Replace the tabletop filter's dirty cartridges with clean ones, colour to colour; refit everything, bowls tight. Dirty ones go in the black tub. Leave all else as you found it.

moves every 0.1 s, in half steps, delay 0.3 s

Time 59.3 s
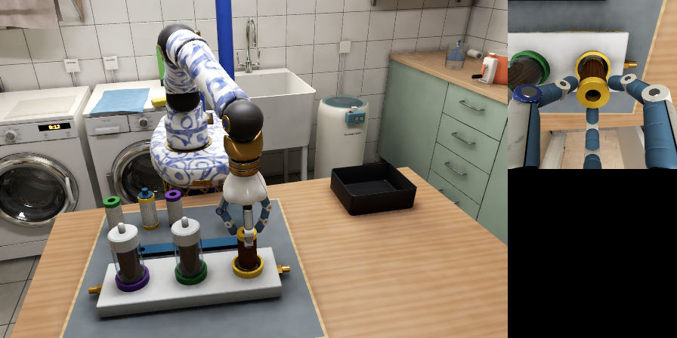C528 R493628414500600500592500462041t500473647i525515647m475514647e455542483

Rt500515494i481489491m518490491
R500494500
R500476500t500509497i488492495m511494496
R502454502
R504430506
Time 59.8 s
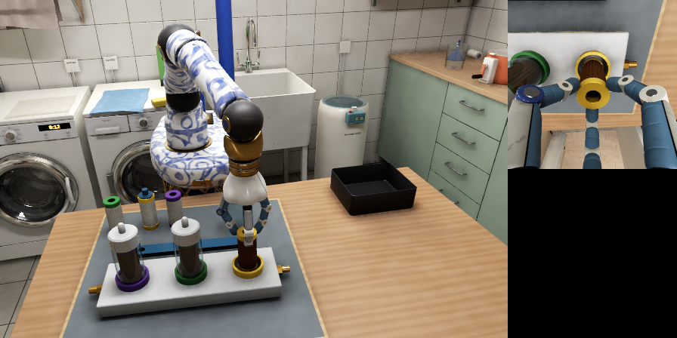C528 R493628414500600500592500462037t500475646i524514646m477513646e455542483

R511416515500498500500t500510496i487492494m512494495
R535434545500490500500t500511495i485491493m514493494
R561460575500484500500t500513495i483490492m516492493
R577480596500480500500t500513494i482489491m517491492
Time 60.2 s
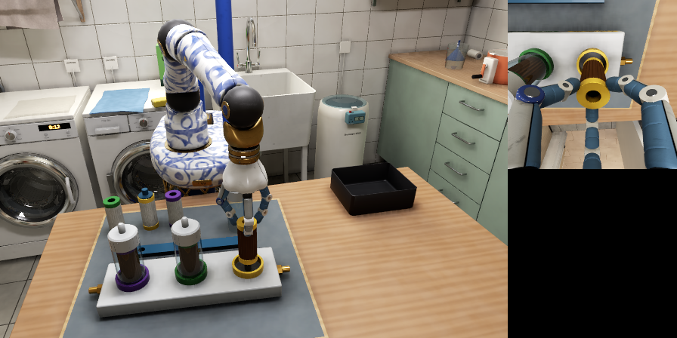C528 R493620415500600500592500462037t500474646i524514646m477513646e455540485

R583490602500480500500
R585494604502478500500
R585496604502478500500
R585496602500478500500
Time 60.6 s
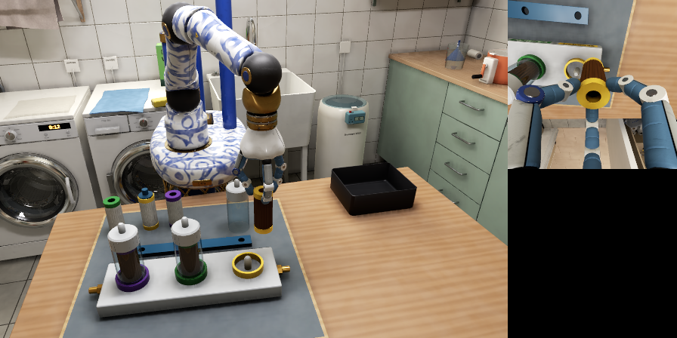C528 R504610428500600499596500471036t500475646i524514646m477513646e457531494

R583494602500478500500
R585494604502480500500
R585494604502480500500
R585496604502478498500
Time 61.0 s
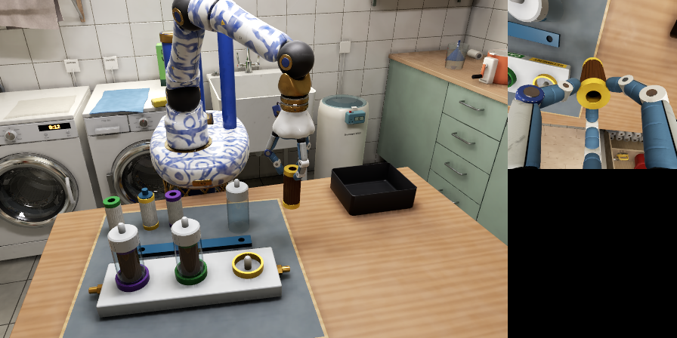C528 R522609450500600499599500487036t500475646i524514646m477513646e463525503

R583494602502478498500t500513495i483488491m518492492
R583494602500478500500e541510513
R583494602500480500500
R583496604500480498500
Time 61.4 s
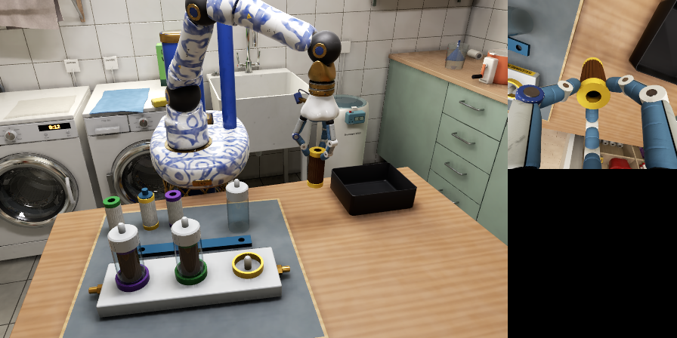C528 R539608472500600499600500502036t500475646i524514646m477513646e470524509

R581498602502478498500
R575512594502480500500
R565526577500484500500
R539536547500490498500
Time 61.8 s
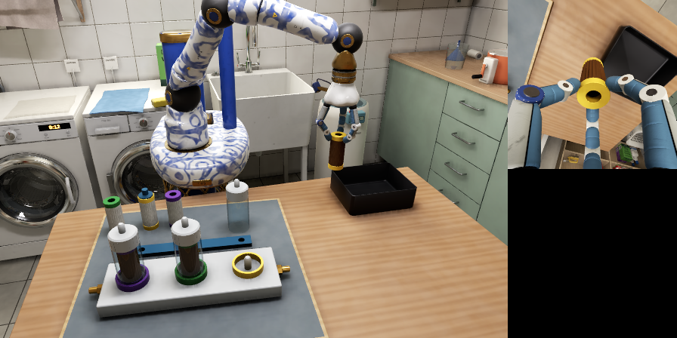C528 R557607494500600499598501517036t500475646i524513646m478513646e480526513

R515538519
R500524502
Ri481490491m516492492
hold
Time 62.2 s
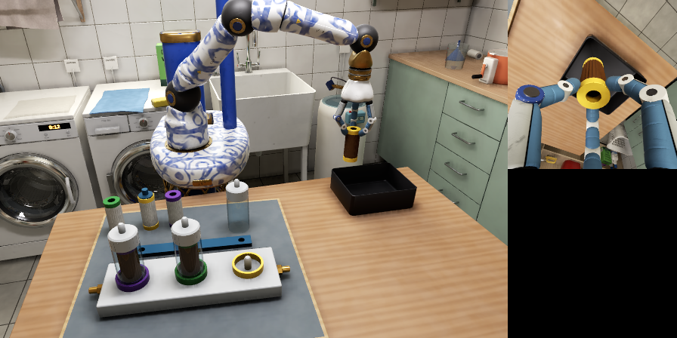C528 R570612511499600499596501529036t500475646i524513646m478513646e491532516

hold
R498522500
R496546500
R494574500
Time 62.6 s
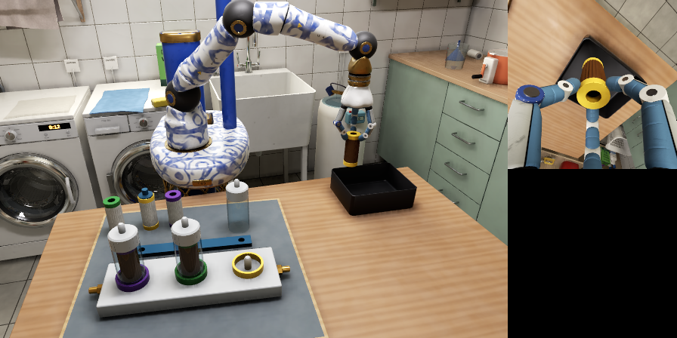C528 R570615511500600500596500529036t500475646i524513646m478513646e491533516

R496590500
R498582500
R500564500
R498540500
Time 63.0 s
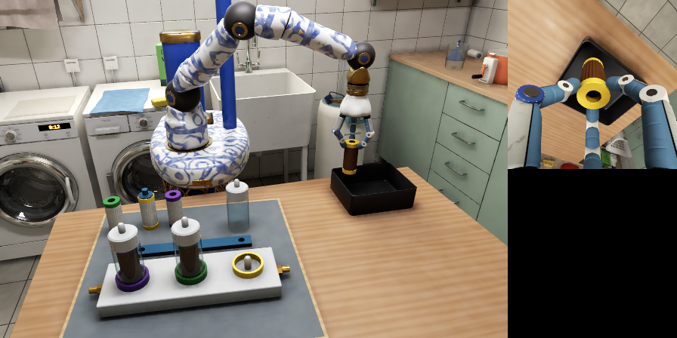C528 R569624511500600500596500529036t500475646i524514646m478513645e492534514

R500522500
R500510500
R500504500
hold
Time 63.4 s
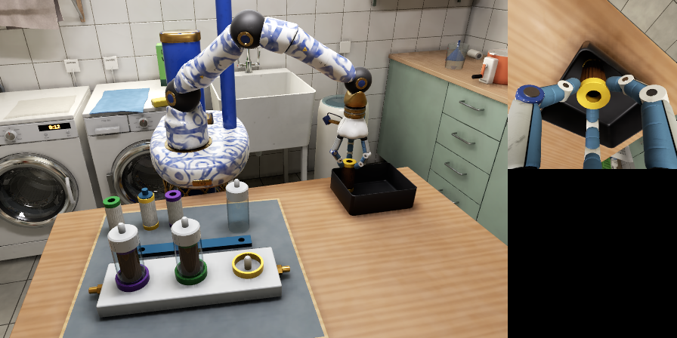C528 R569638511500600500596500529036t500475646i524514646m478513645e496539512

hold
R500502500500498500500t500507498i491494497m509496497
R500500500500494500500t500501500i499500500m501500500
R500500498500492500500t500499500i501500500m499500500
R500502500500492500500t500498500i501500500m499501500
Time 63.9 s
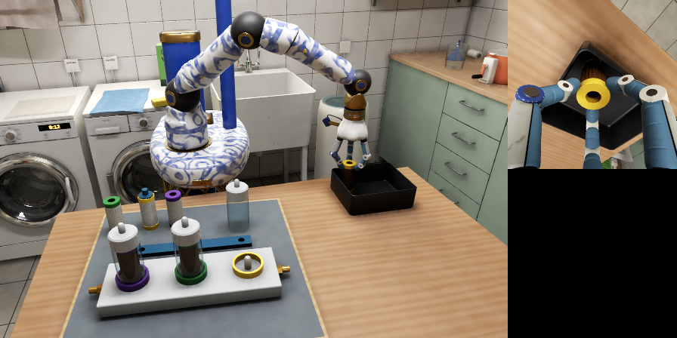C528 R569639511500600500596500529036t500475646i524513646m478513645e496539512

R500502500500492500500t500498500i501500500m499501500
R500496500500492500500t500497500i502501500m498501500
R498474500t500492500i507504500m493504500
R494452500i506504500
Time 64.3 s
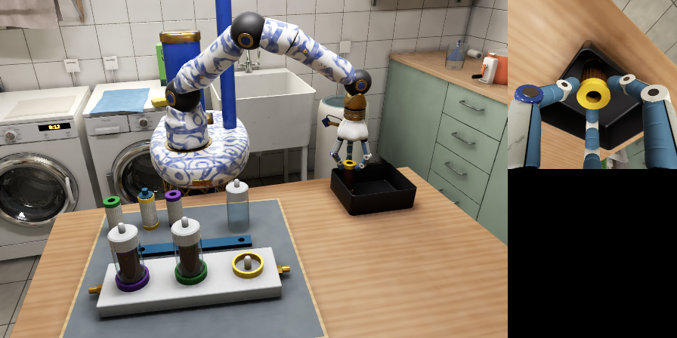C528 R569639511500600500594500534040t500473646i526514646m476514646e496540512

R473434492500504500500t500494500
R447428484500508500500
R410446473500514500500
R382468465500518502500
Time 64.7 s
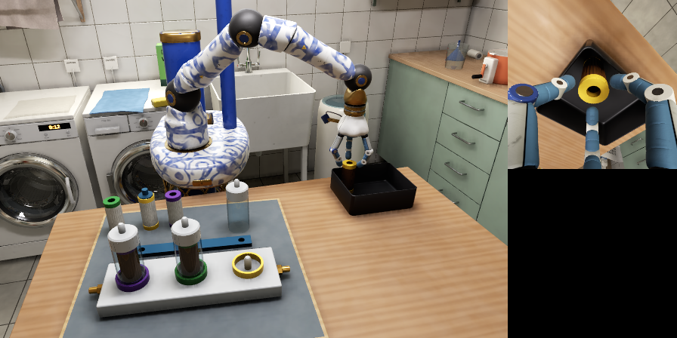C528 R569634511500600500593500537053t500466646i531517646m471517646e494538512

R369480460502520502500
R368482462502520502500
R368482462502520502500
R367482460500520502500
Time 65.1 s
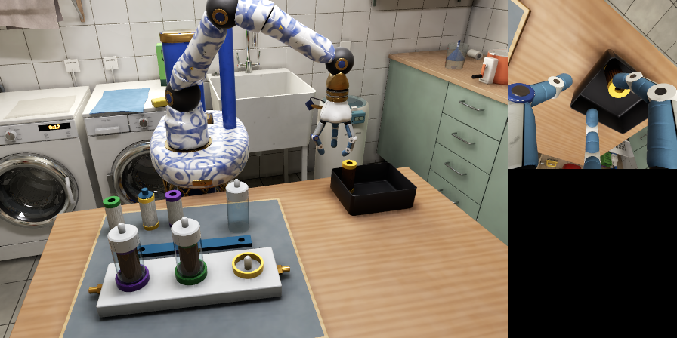C528 R552623505501600499596499528058t500463646i532518646m469518646e478525515

R367484460500520502500
R366484462502520502500
R366482462502522502500
R367482460500522502500
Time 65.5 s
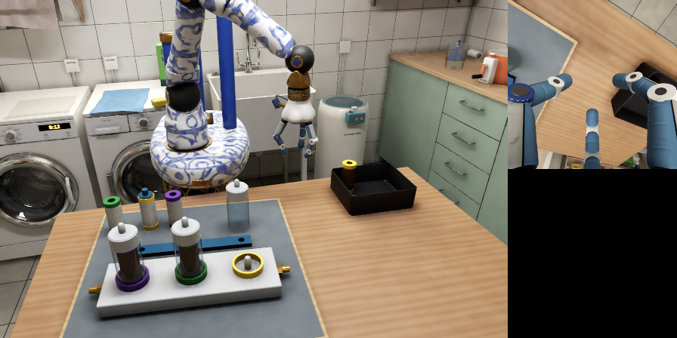C528 R524619497501600500599499514058t500463646i532518646m469518646e459514524

R367486460500520504500
R367492460502520504500
R367498458502520502500
R365502458500520502500
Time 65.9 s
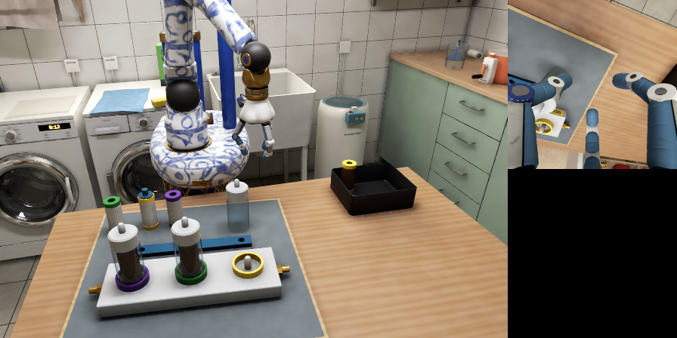C528 R497616489501600500600499499058t500463646i532518646m469518646e448509539

R365506460500520502500
R367508460500522502500
R365510460500522502500
R365512460500520504500
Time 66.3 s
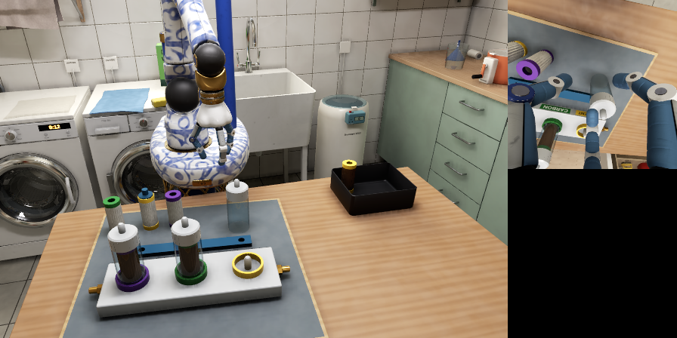C528 R469615480501600500599499484058t500463646i532518646m469518646e445508545

R374516463500518504500
R388522466500518502500
R427532479500512502500
R465538489
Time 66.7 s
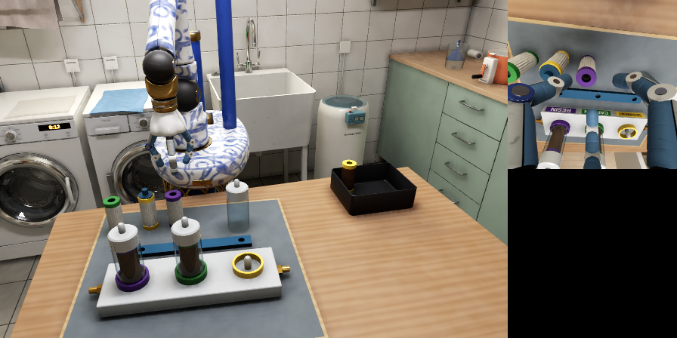C528 R442617472501600500595499470058t500463646i532518646m469518646e442508540

R490526497
hold
hold
hold
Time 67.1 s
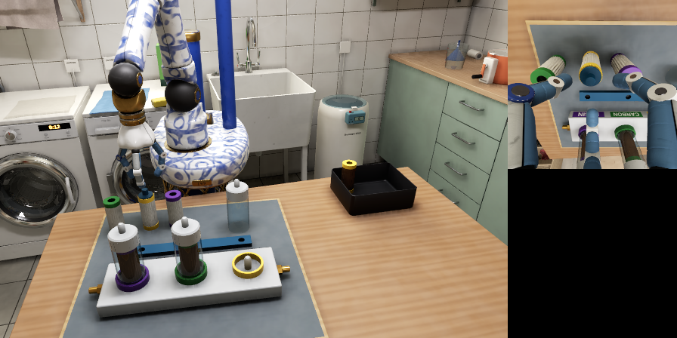C528 R426623468501600501592500462058t500463646i532518646m469518646e437510531

R500516498
R498534498
R498546498
R500550498498502500500
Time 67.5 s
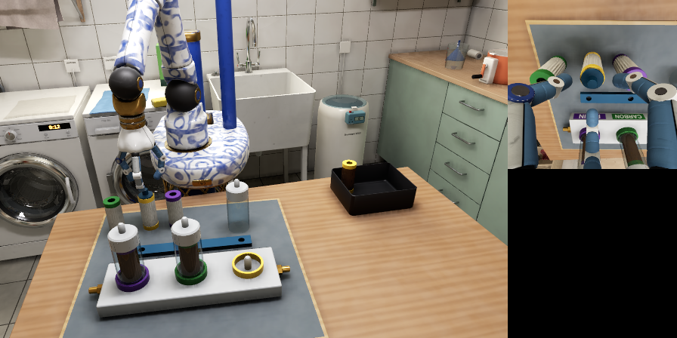C528 R425624468500600500592500462058t500463646i532518646m469518646e437510530

R502544500
R500532500
R500516500
R500506500
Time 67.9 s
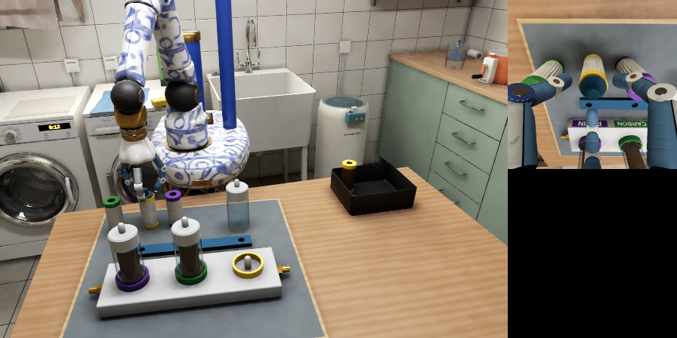C528 R425633467500600500592500461058t500463646i532518646m469518646e435512524

hold
hold
Rt500505500i496498500m504498500
Rt500510500i491495500m509495500
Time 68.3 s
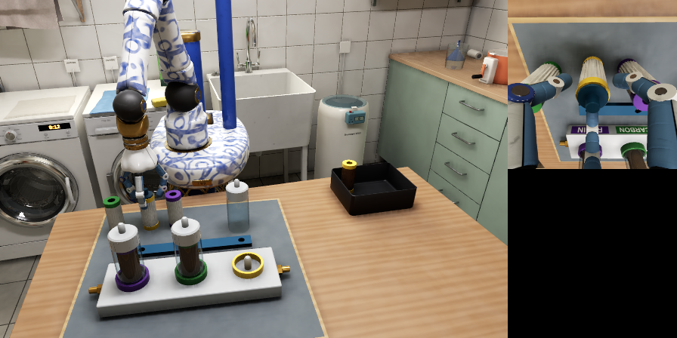C528 R425637467500600500592500461058t500463646i532518646m469518646e434513521

Rt500511500i490494500m509495500
Rt500511500i490494500m509495500
Rt500502499i497498499m502499499
Rt500506497i491494495m508496496
Rt500509496i488492494m511494495
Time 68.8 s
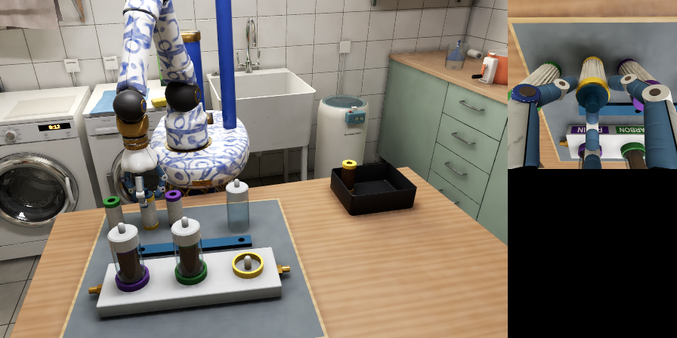C528 R425637467500600500592500461042t500472646i525515647m475514646e434513521

Rm510494496
R500488500t500510496i487491494m511494495
R500468500t500512495i485490493m513493494
R502440500t500513495i483489492m515492494
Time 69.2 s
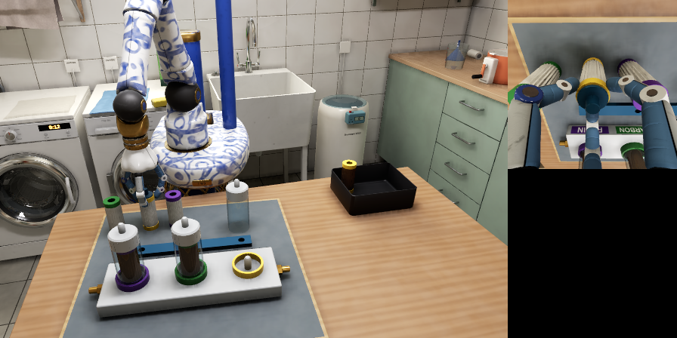C528 R425637467500600500592500461037t500473646i524514646m478513645e434513521

R506414496m514492494
R517398489
R532390478
R553408460
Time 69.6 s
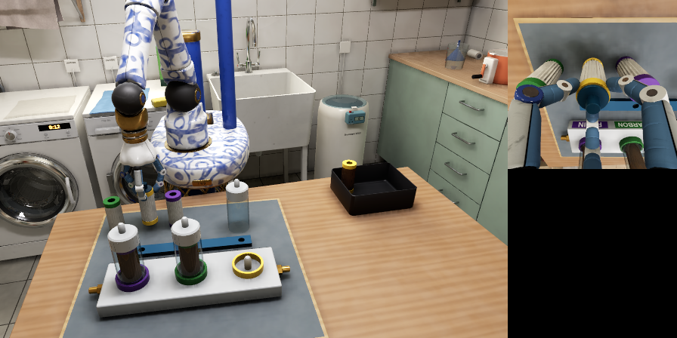C528 R425631467500600499592500461036t500474646i524514646m479512645e436512526

R577442439
R594474423
R602490419
R602496419e504524420
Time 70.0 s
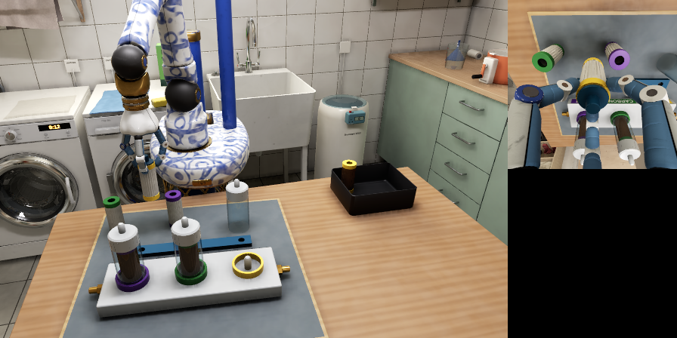C528 R432610462500600499592500461036t500474646i524514646m479512645e439509535

R602498419
R600500419
R602502419
R602508421
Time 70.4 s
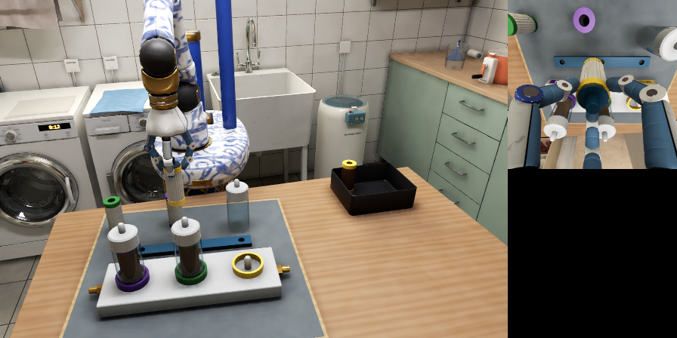C528 R453606446499600500592501461036t500474646i524514646m479512645e441513521

R600516419i483488492
R596526425
R587534432
R564540449
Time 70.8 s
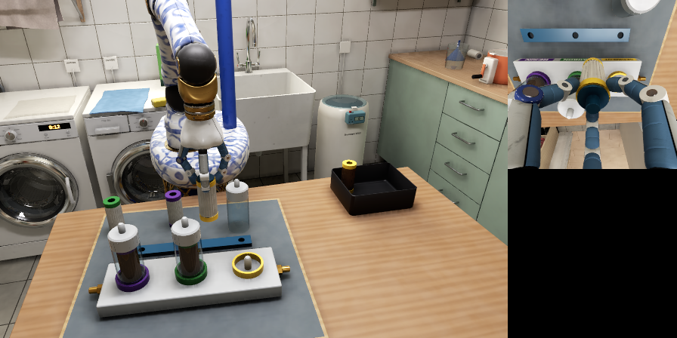C528 R474607429499600501592501461036t500474646i524514646m479512645e446522503

R534542470
R511532489
R500514498
hold
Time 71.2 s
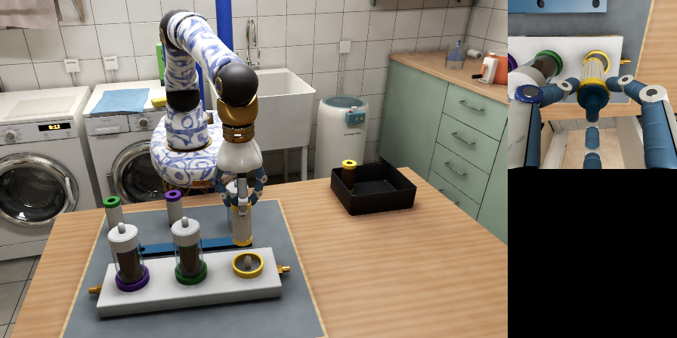C528 R492613416499600501592501462036t500474646i524514646m479512645e457536488

hold
R498508498
R498516496
R498518496
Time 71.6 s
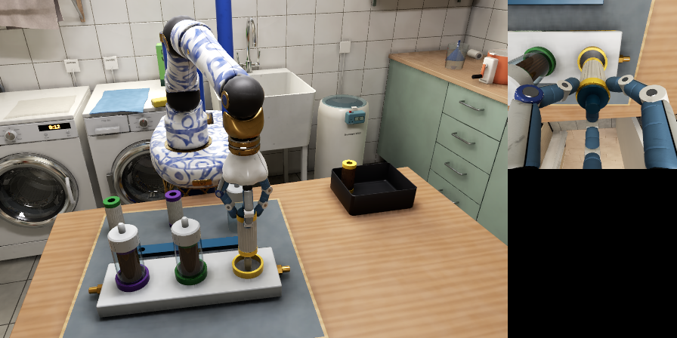C528 R493617414500600500592500462036t500474646i524513646m479512645e458539486

R498516498
R500522500
R500528500
R500530500
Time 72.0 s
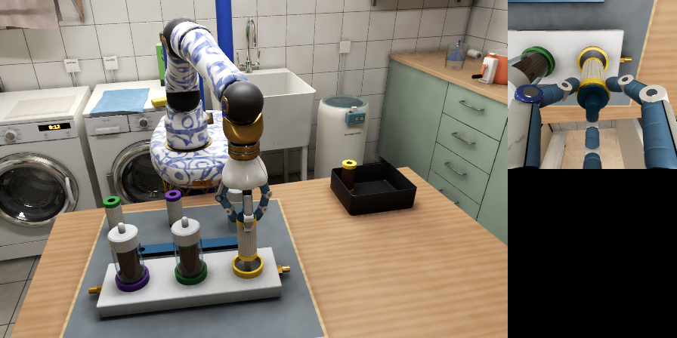C528 R493620414500600500592500462036t500474646i524513646m479512645e458539485

R500528500i484488491m513493494
R500520500
R500512500
R500506500
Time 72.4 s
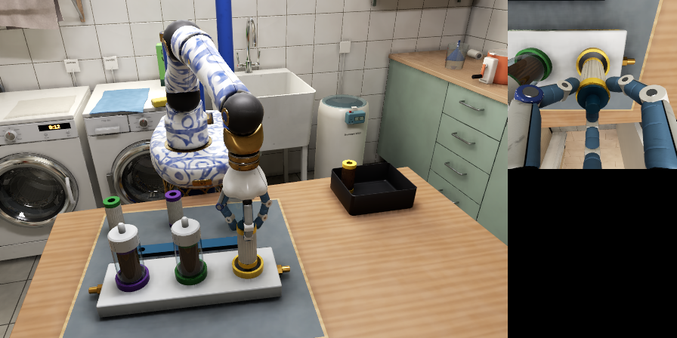C528 R493626414500600500592500462036t500474646i524513646m479512645e458541484

hold
hold
hold
R500502500
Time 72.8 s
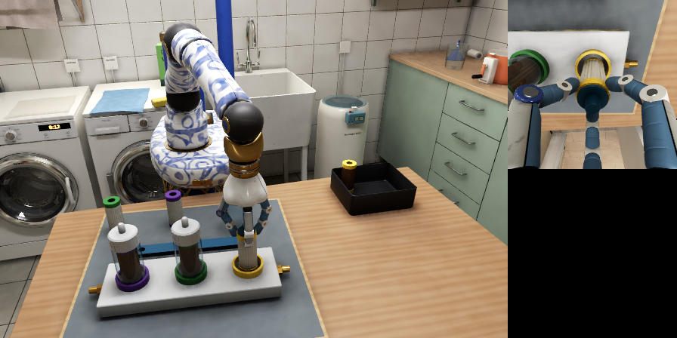C528 R493629414500600500592500462036t500474646i524513646m479512645e458542483

R500506500
R500500500
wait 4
Rt500513494i484488492m512492494
Ri484489493m511492495
R500500500500498500500t500506498i492495497m506496498
R500500500500494500500t500500501i500500501m500501500
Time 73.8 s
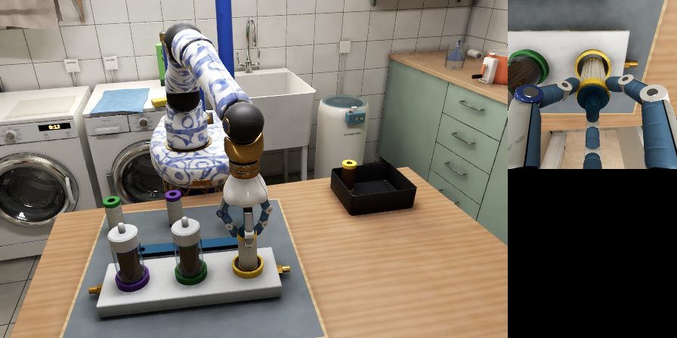C528 R493629414500600500592500462036t500474646i524513645m479513645e458542483

R500500500500492500500t500499500i501500500m499501500
R500500500500492500500t500499500i501500500m499501500
R500500500500494500500t500498499i501501499m499501499
R500500500500492500500t500497500i503501500m498502500
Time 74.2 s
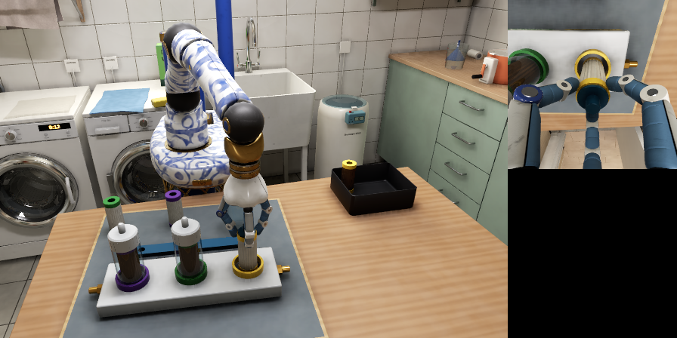C528 R493629414500600500593500463038t500473646i525514646m478513645e458542483

R498486500t500490500i509505500m491505501
R498464500t500486501i513508501m486508502
R500438504500498500500t500488500i510506500m487507501
R500418506500496500500t500493500
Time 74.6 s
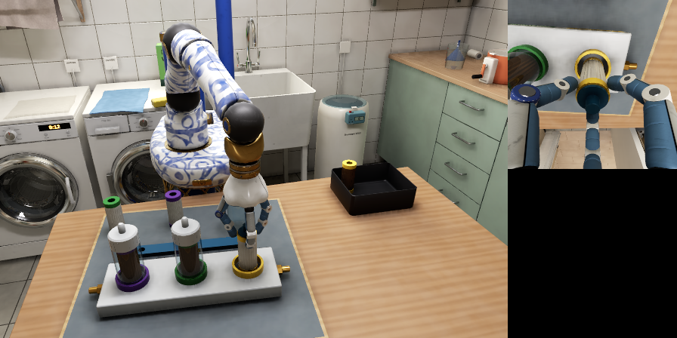C528 R493629413500600500595500469043t500470646i527515646m477514645e458542483

R496422524500472500500i502502500
R494444550500438500500
R491472572500412500500m499500500
R490490581502400502500
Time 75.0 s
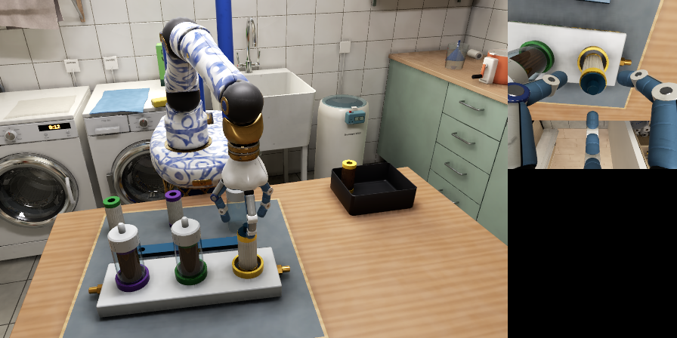C528 R493618414500600500596500471071t500456646i538521646m463522647e457539486

R488498581502398502500
R490500581502398502500
R490500583502396502500
R490500583502396502500
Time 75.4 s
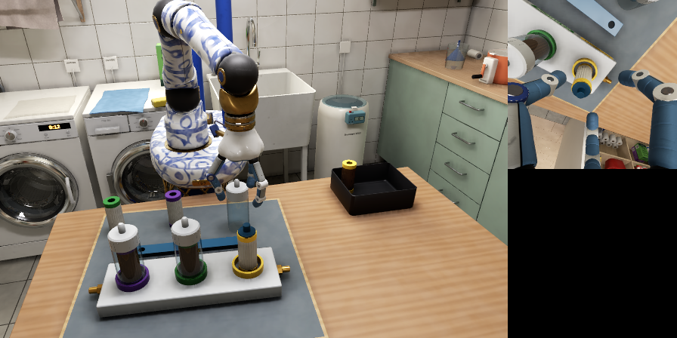C528 R491610427500600499596500527074t500455646i539522646m461522646e451527496

R490500581502398500500
R490498581502398500500
R488508577502402502500
R491522572502410502500
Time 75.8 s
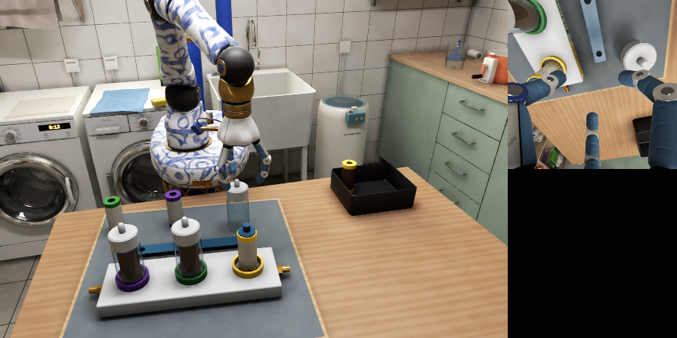C528 R489610445500600499552501586074t500455646i539523646m461522646e444519508

R494534552502434502500
R496540526502466500500
R500532506
R500516500
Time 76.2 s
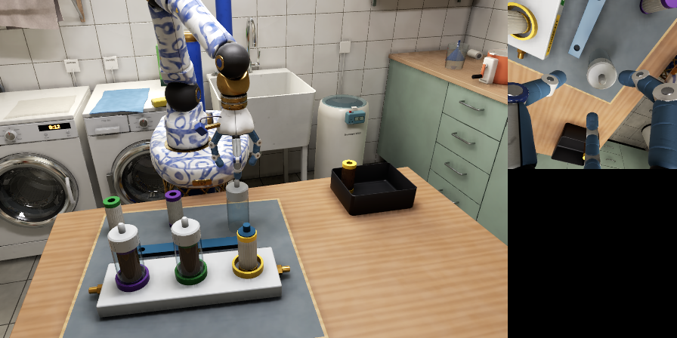C528 R487612461500600499484501599074t500455646i539523646m461522646e441513519

hold
R500498500500500500500
Rm501500500
R500512498t500502500i497498500m503498500
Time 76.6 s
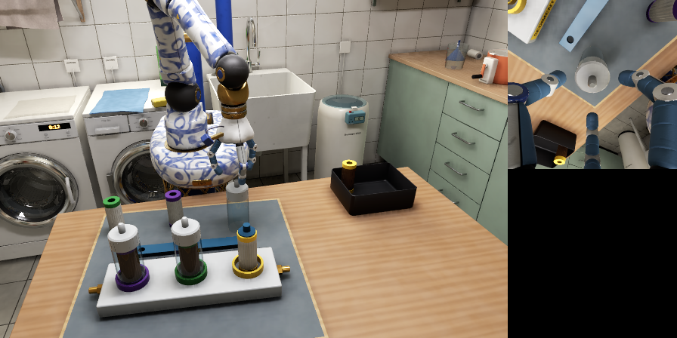C528 R486618465500600500469500595074t500455646i539523646m461522646e440514518

R498530498t500508499i490494498m510494498
R498544498t500503500i496497500m504498500
R500550498t500498501i502501501m497502501
R500546500t500496501i505503501
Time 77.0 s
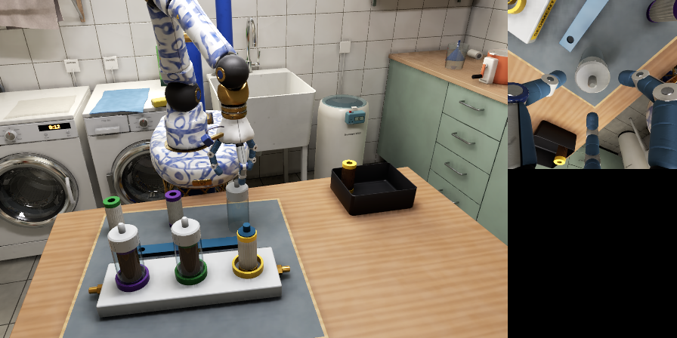C528 R486619465500600500469500595073t500456646i538522646m462522646e440514517

R500540500m496502500
R500526500
R500512500
hold
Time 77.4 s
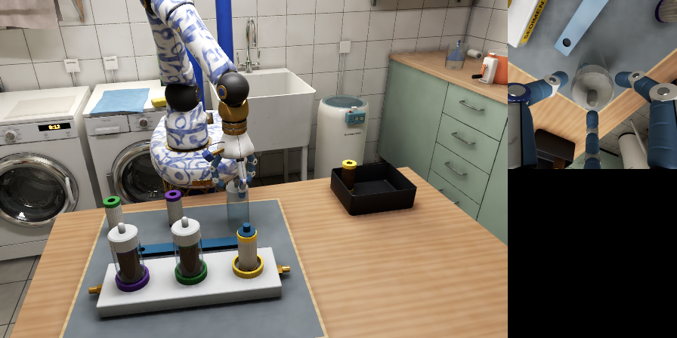C528 R486629464500600500469500595069t500457647i536521647m464521647e441517511

hold
Rt500501500i499500500
Rt500506500i495497500m505497500
Rt500512500i490494500m510494500
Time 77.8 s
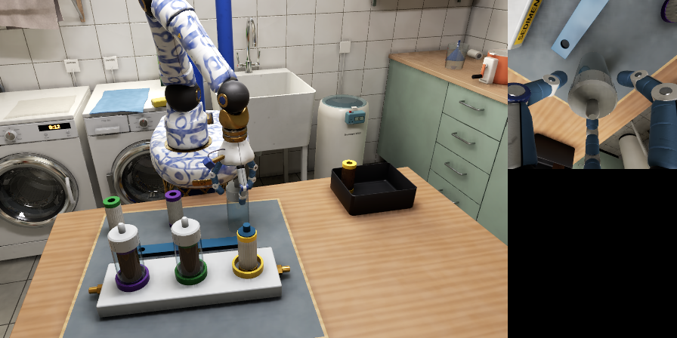C528 R486632464500600500469500595071t500457647i537522647m462522646e441518509

Rt500512500i490494500m510494500
Rt500506500i494497500m509495500
Rt500504499i495497499m505498499
Rt500512496i485491494m514492495
Rt500519492i476486489m522487490
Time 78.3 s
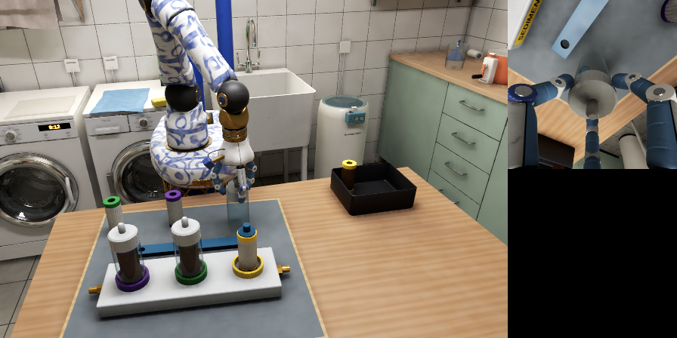C528 R486632464500600500469500595054t500466647i531518647m469518647e441518509

Rt500521492i474485488m525485489
R500486500
R500468500t500519493m524486489
R500442494
R503420484502498500500
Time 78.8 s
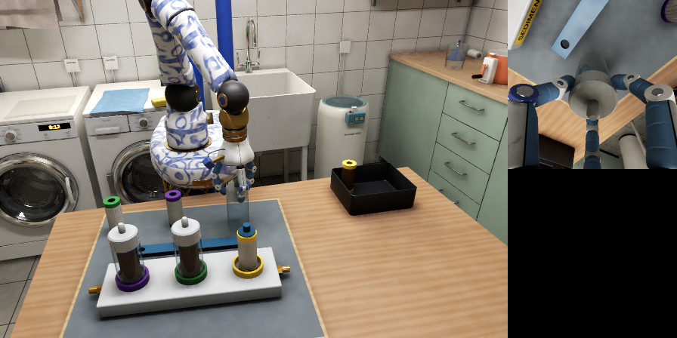C528 R486632464500600500469500595051t500468646i529517646m470517647e441518509

R505408464502496500500
R508408440500494500500
R512408423500492500500
R512410417500492500500
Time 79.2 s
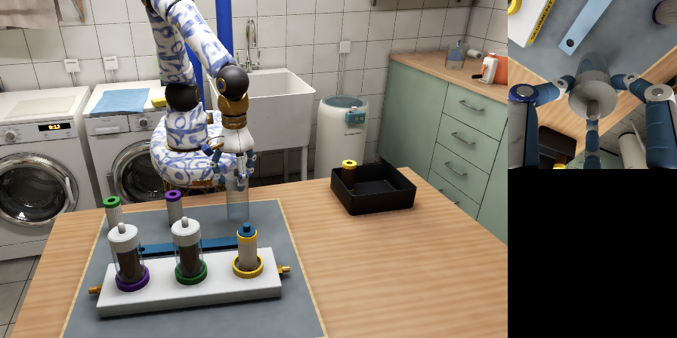C528 R486621463500600500468500595051t500468646i529517646m470517646e440515514

R510410417500492500500
R510410417500492500500
R513428407500490500500
R514458393500490502500
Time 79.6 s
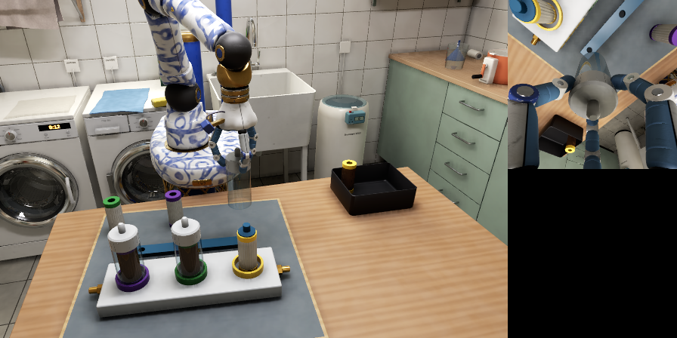C528 R489602448500600500463500593051t500468646i529517646m470517646e440518510

R514494393500490502500
R513524407500492500500
R509540436498494500500e524566444
R504544468
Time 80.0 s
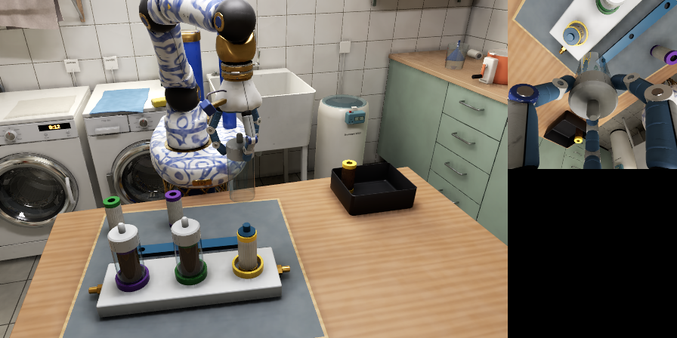C528 R491587428500600501457500590051t500468646i529517646m470517646e445528495

R501532490
hold
hold
hold
